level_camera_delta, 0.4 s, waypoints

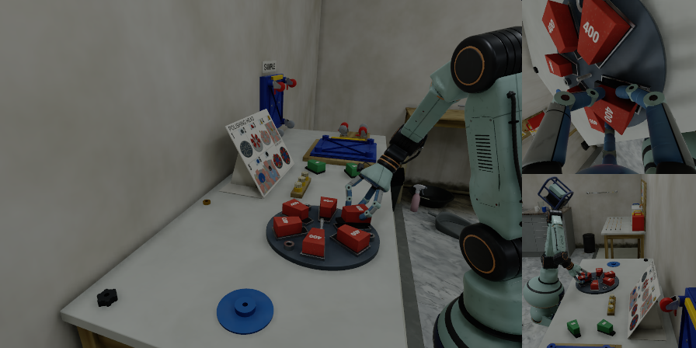R 280 427 814, -59 79 -18, 80 53 -29, 40, tips 0 -15 145, 16 11 146, -41 26 147. Base. Camera 499, 0 36 93, 100 0 0

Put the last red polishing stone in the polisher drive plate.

R500508502498498496486t500506497i492501497m516489497 B500500500
